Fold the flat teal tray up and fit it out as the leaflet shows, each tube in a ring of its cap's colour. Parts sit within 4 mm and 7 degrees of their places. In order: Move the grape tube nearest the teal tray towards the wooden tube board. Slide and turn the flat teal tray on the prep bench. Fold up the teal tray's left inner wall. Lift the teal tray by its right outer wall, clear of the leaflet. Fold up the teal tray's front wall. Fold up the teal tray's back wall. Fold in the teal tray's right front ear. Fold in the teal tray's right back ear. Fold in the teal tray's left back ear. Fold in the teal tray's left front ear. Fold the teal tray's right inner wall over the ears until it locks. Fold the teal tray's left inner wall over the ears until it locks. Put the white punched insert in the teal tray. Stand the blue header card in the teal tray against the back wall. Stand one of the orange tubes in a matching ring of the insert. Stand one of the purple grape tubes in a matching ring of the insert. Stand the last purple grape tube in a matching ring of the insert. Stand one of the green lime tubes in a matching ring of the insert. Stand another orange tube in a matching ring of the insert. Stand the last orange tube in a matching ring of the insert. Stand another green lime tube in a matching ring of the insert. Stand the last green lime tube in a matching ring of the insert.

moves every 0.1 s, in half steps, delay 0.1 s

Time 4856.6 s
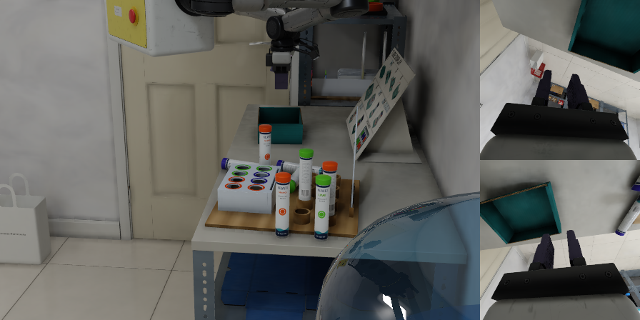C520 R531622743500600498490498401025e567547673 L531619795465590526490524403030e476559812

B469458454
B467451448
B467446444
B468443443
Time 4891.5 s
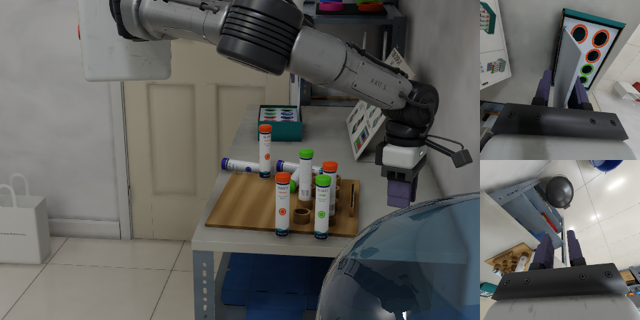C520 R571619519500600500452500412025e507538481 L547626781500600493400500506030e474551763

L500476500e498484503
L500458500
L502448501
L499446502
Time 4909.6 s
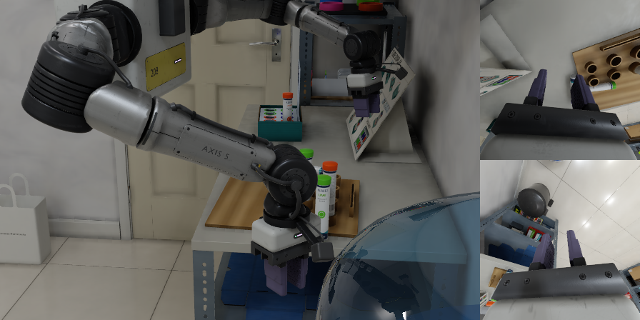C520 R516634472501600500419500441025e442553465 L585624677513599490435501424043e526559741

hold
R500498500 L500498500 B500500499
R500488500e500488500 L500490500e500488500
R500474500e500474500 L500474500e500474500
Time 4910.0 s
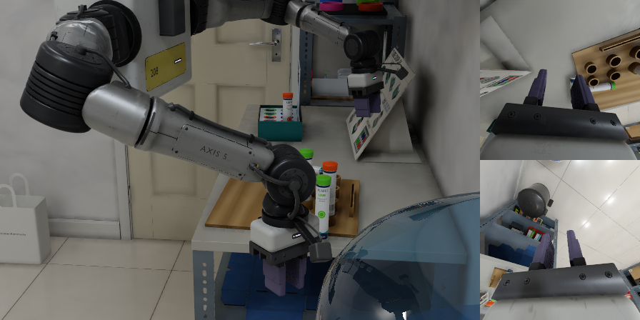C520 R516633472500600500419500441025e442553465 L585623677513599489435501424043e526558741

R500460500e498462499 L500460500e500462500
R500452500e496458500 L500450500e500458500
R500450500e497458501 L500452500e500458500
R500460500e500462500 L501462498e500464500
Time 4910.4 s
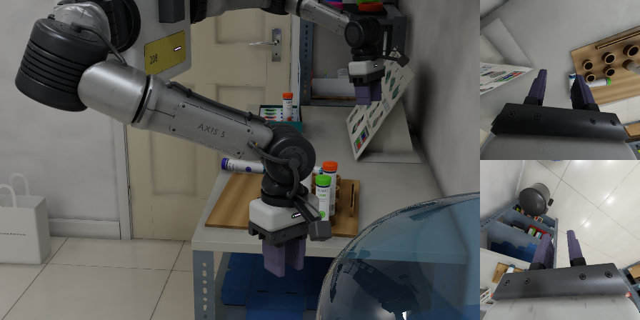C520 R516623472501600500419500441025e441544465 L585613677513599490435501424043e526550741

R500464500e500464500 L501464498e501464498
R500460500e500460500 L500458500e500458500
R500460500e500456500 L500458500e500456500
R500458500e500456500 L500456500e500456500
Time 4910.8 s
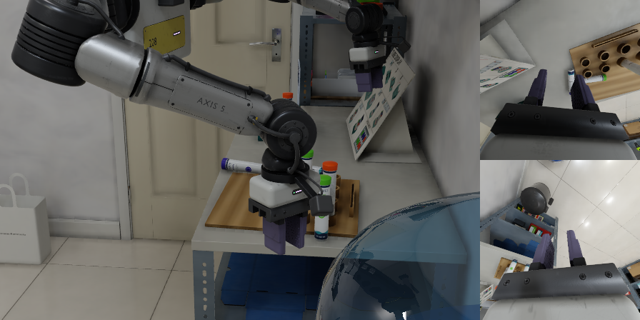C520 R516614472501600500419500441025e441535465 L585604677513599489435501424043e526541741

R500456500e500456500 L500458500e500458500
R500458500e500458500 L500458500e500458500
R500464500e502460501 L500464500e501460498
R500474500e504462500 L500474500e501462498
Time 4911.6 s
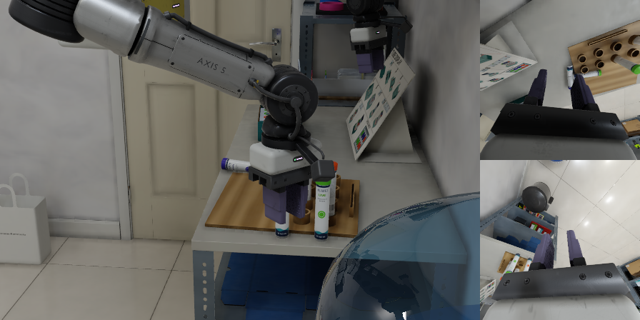C520 R516604472500600500419500441025e442523465 L585594677513599489435501424043e526529741

hold
L485510493503514499500
L472522488506528499504
L464530482506534499500
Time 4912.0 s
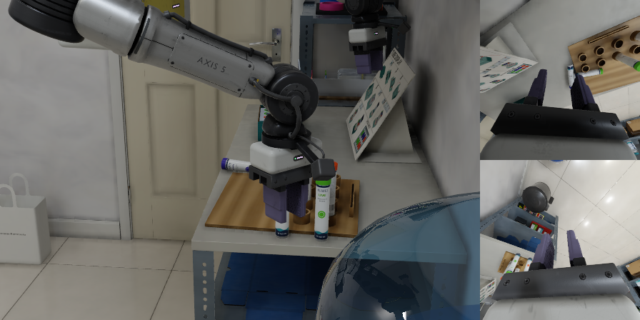C520 R516604472500600500419500441025e442523465 L582596676513599490427502431043e526530741

L464530482506536499506
L463530484506538499500
L463530484504538498503
L461530483503538499500
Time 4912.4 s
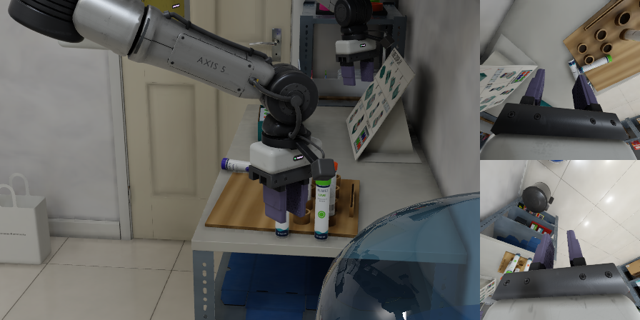C520 R516604472500600500419500441025e442523465 L574603672511599491411506454052e526532741

L461530483504536500500
L464530482506536499500
L464530482506538499504
L462530486506538499500
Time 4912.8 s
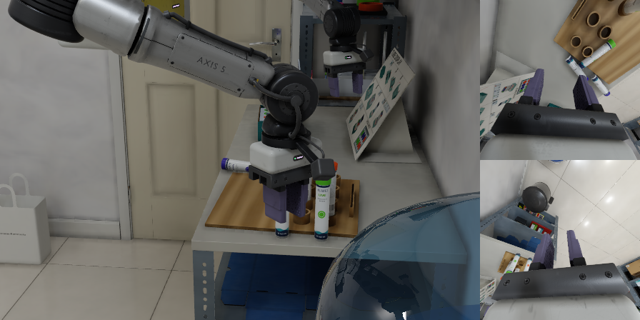C520 R516604472500600500419500441025e442523465 L566610668509599491402508481056e527534740

L462528488506536499500e505506496
L461528490506536499500e507500497
L461526495506536499504e504502498
L459522498506538499500e496508502
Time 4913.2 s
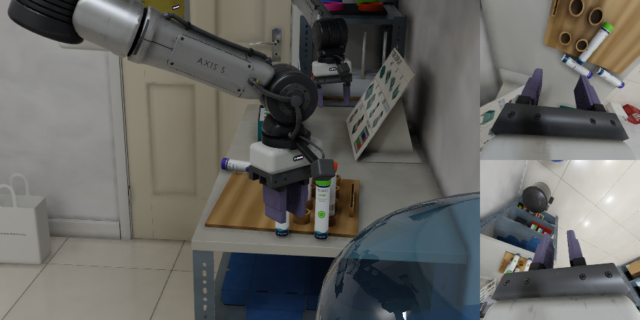C520 R516604472500600500419500441025e442524465 L558616666509599493401509509060e528535739

L460522501503538499500e492508505
L459522505503536499500
L457520509503536499500
L456518510502538501500
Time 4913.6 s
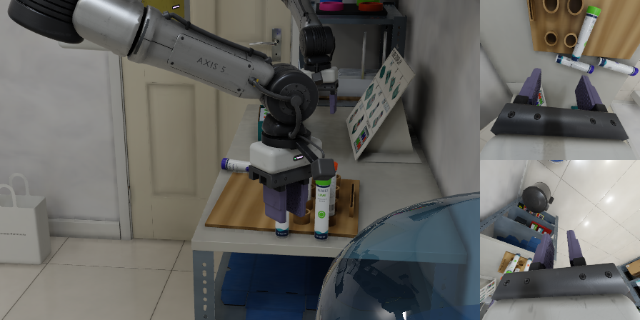C520 R516604472500600500419500441025e442524465 L549620667507599493407509536060e526537740

L457518513502538501500
L456516518503536499500
L455514519503536499500
L455514519504538500500
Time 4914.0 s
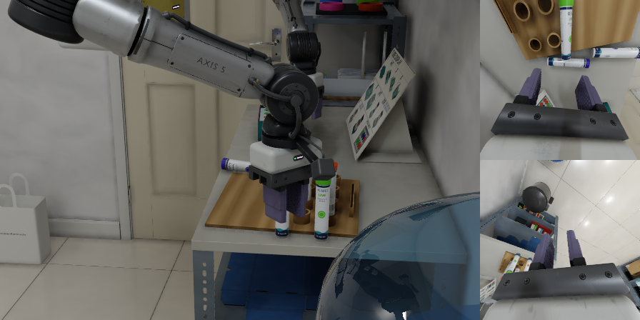C520 R516604472500600500419500441025e442524465 L539624671506600493421509561060e522537743

L455516519504538500500
L455516519502536501500
L455514519502536501500
L454514521503538499500
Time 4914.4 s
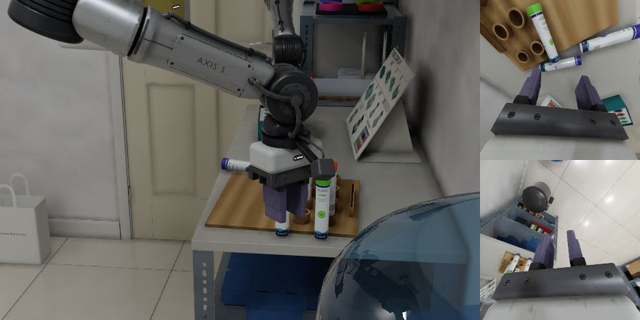C520 R516604472500600500419500441025e442524465 L529627675503600494441507581060e518537746

L455514519503538499500
L455516519502538501500
L455514519502536501500
L455514519504536500500
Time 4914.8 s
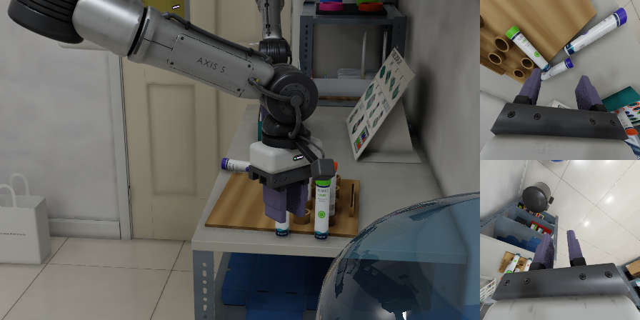C520 R516604472500600500419500441025e442524465 L520630679502600495467505594060e514538749

L455516519504538500500
L455516519503538499500
L454514521502536501500
L454514521502536501500
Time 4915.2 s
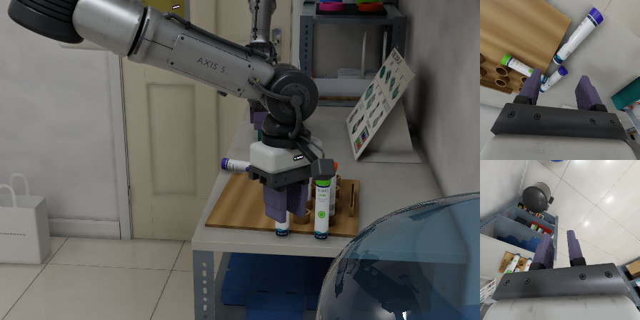C520 R516604472500600500419500441025e442524465 L510634684501600497494503600060e511538750

L455514519503538499500
L458514519503538499500e483506508
L458516519503536502500
L463522517503532502500
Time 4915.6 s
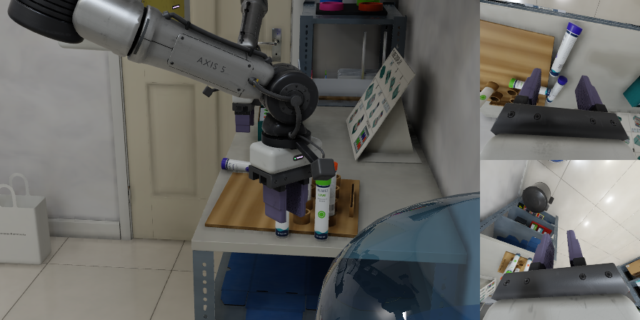C520 R516604472500600500419500441025e442524465 L500637688500600499523501597060e508539752

L471526513503528499500
L479532508501518498500e504522493
L488536504e501526494
L496524502e503516495
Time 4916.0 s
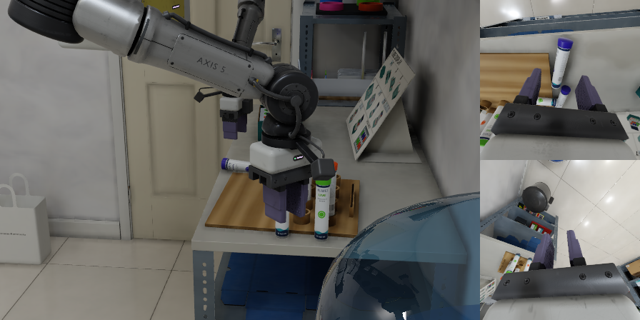C520 R516604472500600500419500441025e442524465 L495644690501600500536500593060e509544750

hold
hold
hold
hold
hold
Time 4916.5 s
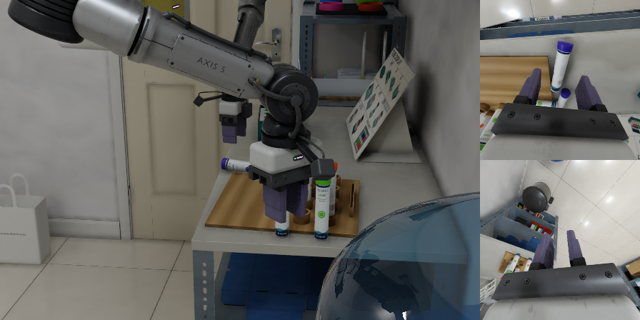C520 R516604472500600500419500441025e442524465 L495645690501600500536500593060e509545750

hold
L492518505500500500497
L484536511
L478548512
L478552512500500500496
L484552511
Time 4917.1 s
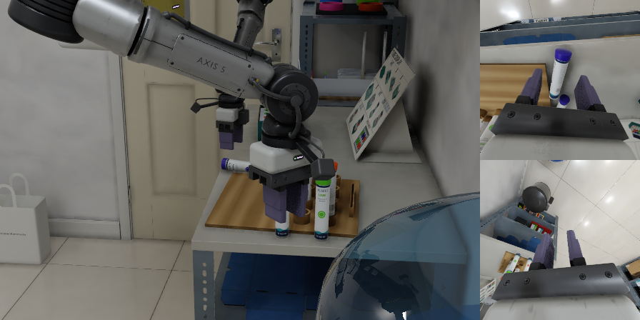C520 R516604472500600500419500441025e442524465 L492653692500600500536500593056e511551747

L490546508
L496540502
L500538500
L500536500
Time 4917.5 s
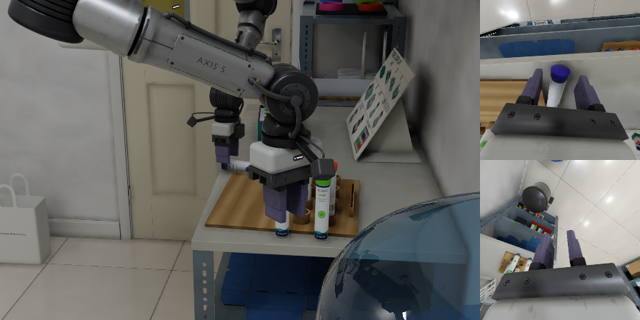C520 R516604472500600500419500441025e442524465 L490663694501600500536500593056e512557744

L499532502
L500520500
hold
hold
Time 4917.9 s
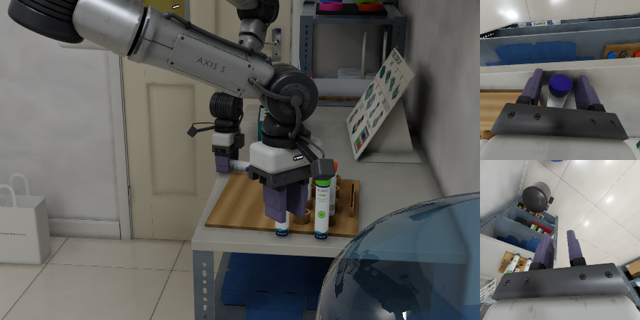C520 R516604472500600500419500441025e442524465 L490668694501600500536500593056e513560742

L499498502500500500497
L499498502500500500496
L500500500
hold
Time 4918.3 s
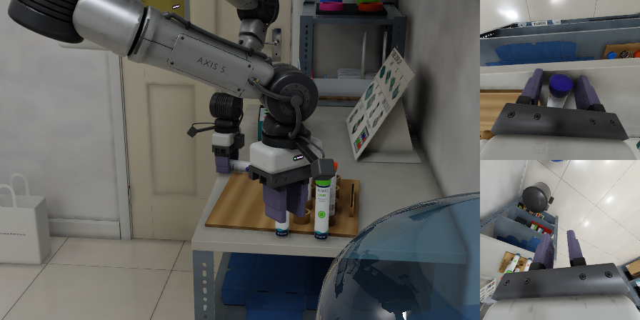C520 R516604472500600500419500441025e442524465 L490668694501600500536500593052e513560742

L500500500500500500497
hold
L500500500500500500497
hold
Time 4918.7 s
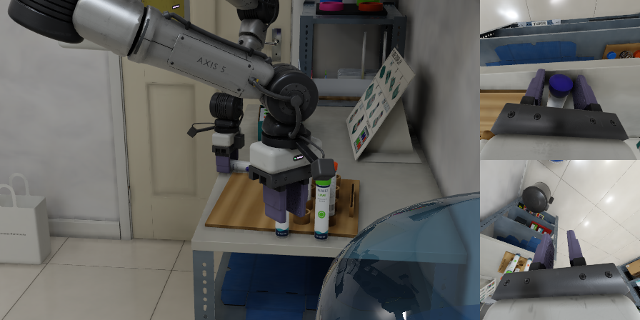C520 R516604472500600500419500441025e442524465 L490668694501600500536500593046e513560742

L500500500500500500497
hold
L500500500500500500497
L500500500
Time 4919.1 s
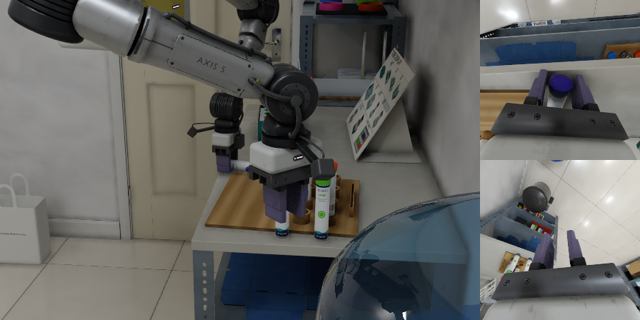C520 R516604472500600500419500441025e442524465 L490668694501600500536500593040e513560742

L500500500500500500497
hold
L500500500500500500497
hold
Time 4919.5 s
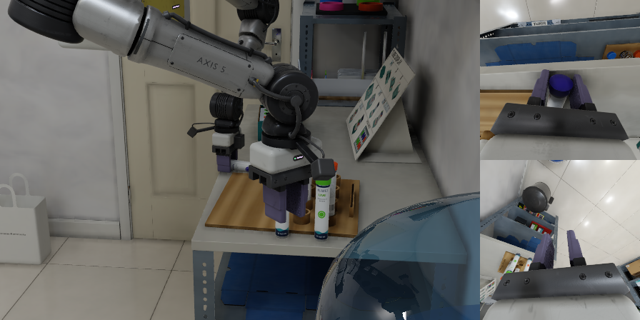C520 R516604472500600500419500441025e442524465 L490668694501600500536500593034e513560742

L500500500500500500497
hold
hold
L500500500500500500496
L500500500500500500509
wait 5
L503482499
L508462498
L514448497
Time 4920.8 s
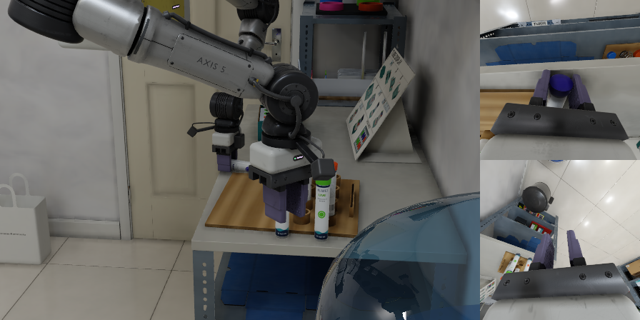C520 R516604472500600500419500441025e442524465 L490665694500600500536500593034e512557744

L519442493
L522440490
L528442489
L533448488
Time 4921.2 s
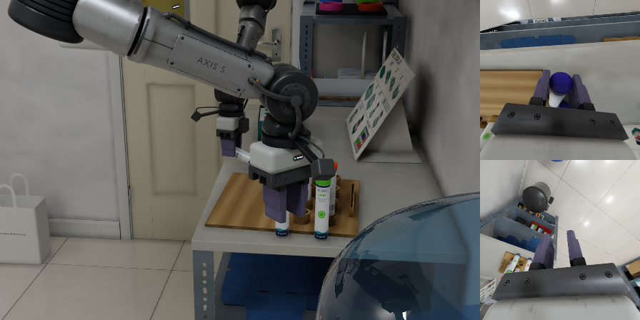C520 R516604472500600500419500441025e442524465 L495653692500600500536500593034e511548748

L539452486
L543456484
L547460482
L552466480
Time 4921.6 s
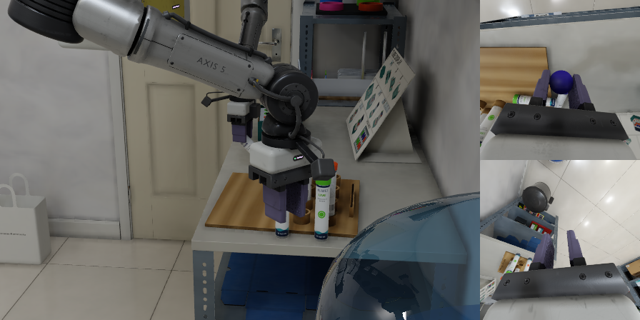C520 R516604472500600500419500441025e442524465 L503643689500600500536500593034e510542750

L555470480
L555472480
L549472481
L533470488
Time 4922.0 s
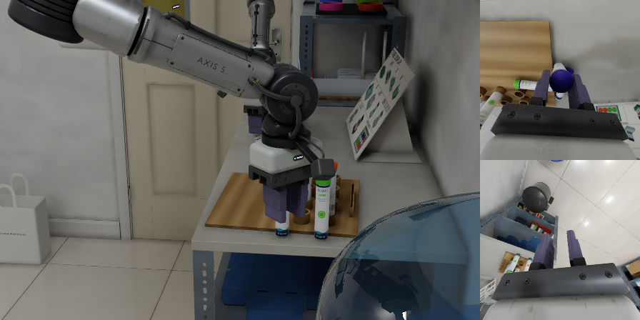C520 R516604472500600500419500441025e442524465 L515636684500600500536500593034e512540749

L515468495
L503478499
hold
hold
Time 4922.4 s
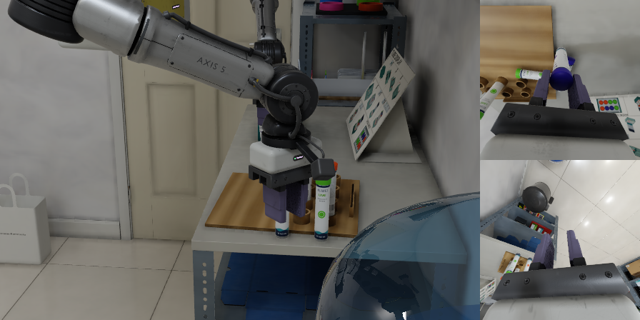C520 R516604472500600500419500441025e442524465 L518631683501600500536500593034e511538750

hold
hold
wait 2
L496492514500484500504
L490484527498470499500
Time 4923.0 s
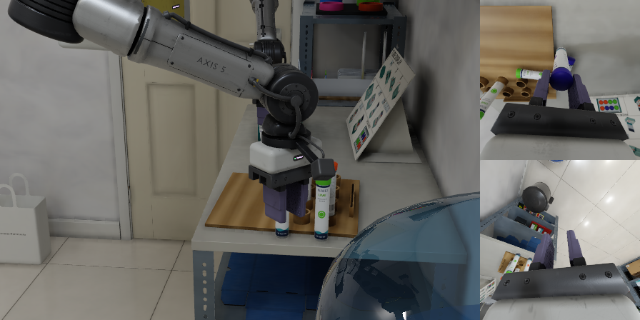C520 R516604472500600500419500441025e442524465 L518631683501600500535500594034e510537751

L488480535497464498500
L489480533497464498500
L487480532498464499500
L488480535498464499500
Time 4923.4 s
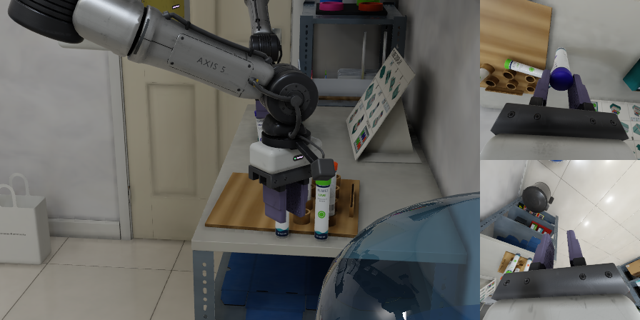C520 R516604472500600500419500441025e442524465 L515626690502600498508502600033e501530756

L488480535497462498500
L488478535497462498500e446470518
Re499498497 L489480533498464499500e446474516
L489482533498464499500
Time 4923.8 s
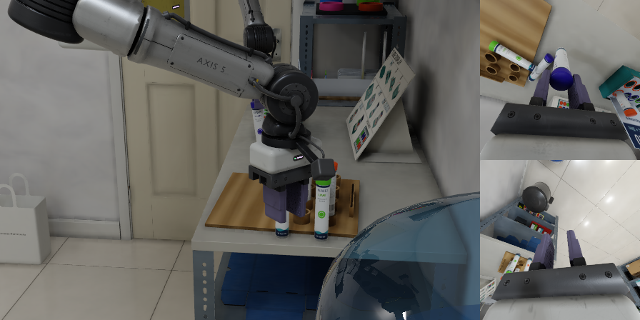C520 R516604472501600500419500441025e442524465 L513622698504600497480504598033e490524760

L491482534497462498500
L491484534497462498500
L491486534498464499500
L492488535498464499500e449478506
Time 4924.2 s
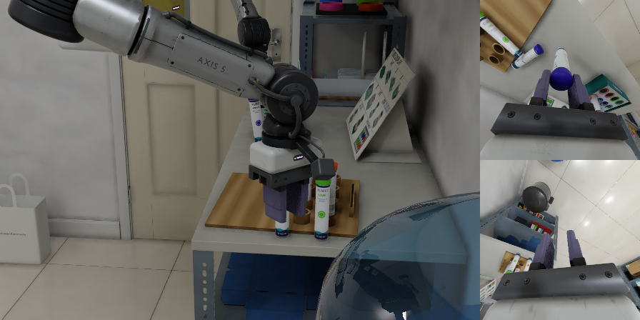C520 R516604472500600500419500441025e442523465 L511618705506600496454506588033e479517762

L493490538497464498500e446480504
L492490540497464498500e447478502
L494492541496464500500e453480499
L494494541496464500500e456480499
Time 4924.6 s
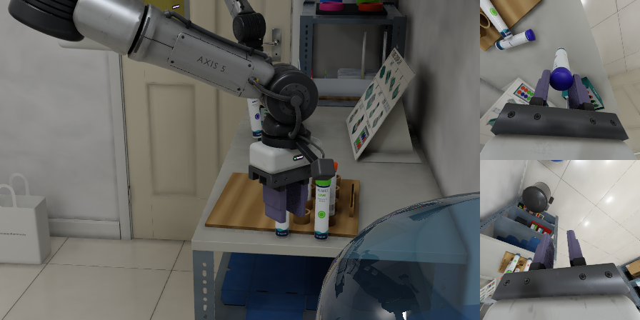C520 R516604472500600500419500441025e442523465 L509616714508600496432509573033e468513762

L496496540496464500500e459486498
L496496540496462500500
L498498541494462499500
L499500544494464499500
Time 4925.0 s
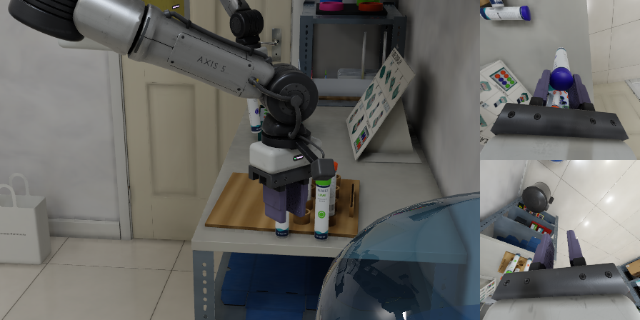C520 R516604472500600500419500441025e442523465 L508615722510599494414512550033e460510762

L499500544496464500500
L500498542496464500500e470496495
L501498543496464500500
L503500542496464500500
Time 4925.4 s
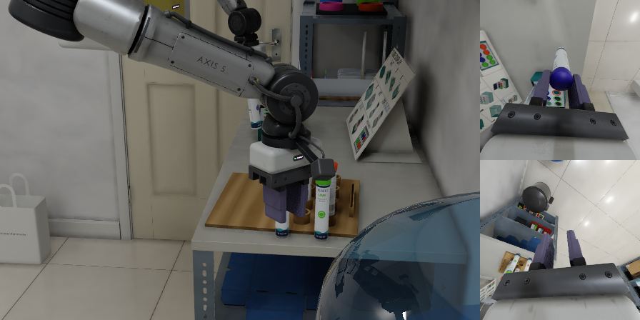C520 R516604472500600500419500441025e442523465 L508615732512599493404514524033e454509761

L504500540494464501500
L505500538493464500500
L505500538493464500500e485502498
L505498538493464500500e485504498
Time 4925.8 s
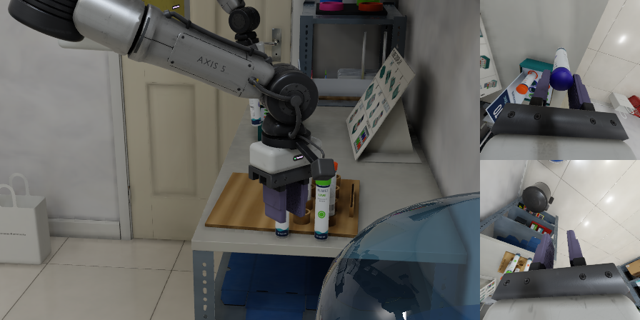C520 R516604472500600500419500441025e442523465 L509615740514599492401514497033e452508760

L506498539493464500500e489502498
L507500542493464500500e491504499
L508500540493464500500e491506499
L506500539493464500500e491506499
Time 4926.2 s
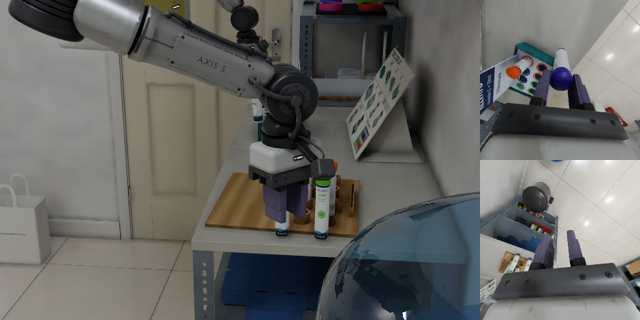C520 R516604472500600500419500441025e442523465 L510615749516598490406512469033e449509760

L508500540493464500500e496508500
L507498542493464500500e496508500
L508498540493464500500e493510500
L507498537492464502500e497510501
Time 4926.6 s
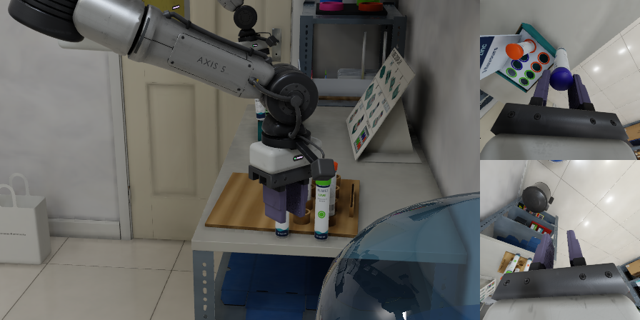C520 R516604472500600500419500441025e442523465 L512615758518598489418509444033e448511760

L509500534492464502500e503510502
L511500535494464501500e503512502
L512500533494464501500
L513500532493464500500
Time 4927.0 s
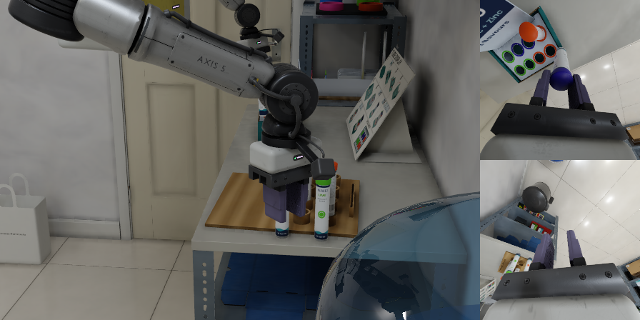C520 R516604472500600500419500441025e442523465 L514615765520597489436505424033e448513760

R500500500 L517498537491464499500
L520498540490466501500
L525500539491466504500
L528500534492464502500
